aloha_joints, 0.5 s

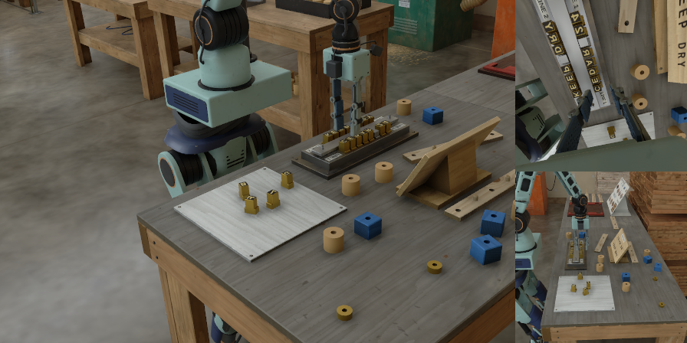R joints -1 14 25 135 -14 31 -53, 339 126 101, 3 -2 -100, 100 0 3, 41. Torso joints 400. Base. Camera 1279 -855 704, -71 53 -47, 63 78 -7
[-0.014, 0.248, 0.429, 2.359, -0.250, 0.550, -0.929, 0.30, 0.400, 0.000, 0.000, 0.000]

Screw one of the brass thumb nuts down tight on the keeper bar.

[-0.015, 0.250, 0.428, 2.357, -0.251, 0.553, -0.928, 0.30, 0.400, 0.036, 0.025, -0.003]
